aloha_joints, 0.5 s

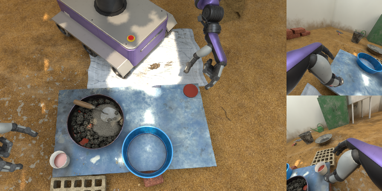R joints -39 37 21 76 16 23 101, 306 -912 241, 71 33 -62, 42 -91 -1, 126, tips 26 6 217, 41 158 219, 11 158 219, -17 71 115, -37 69 104. L joints 29 16 -46 82 38 -25 41, 719 -72 256, -6 -74 -67, -100 9 0, 77, tips 26 -11 218, 27 -153 219, 11 -76 130, -17 -70 116, -37 -68 104. Torso joints 176. Camera 833 -685 1242, -25 32 -91, 77 64 1
[0.512, 0.272, -0.795, 1.435, 0.671, -0.443, 0.708, 0.46, 0.026, -0.011, 0.218, 0.027, -0.153, 0.219, 0.011, -0.076, 0.130, -0.017, -0.070, 0.116, -0.037, -0.068, 0.104, -0.685, 0.652, 0.366, 1.325, 0.285, 0.398, 1.764, 0.75, 0.026, 0.006, 0.217, 0.041, 0.158, 0.219, 0.011, 0.158, 0.219, -0.017, 0.071, 0.115, -0.037, 0.069, 0.104, 0.176]

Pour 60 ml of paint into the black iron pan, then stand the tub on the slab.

done
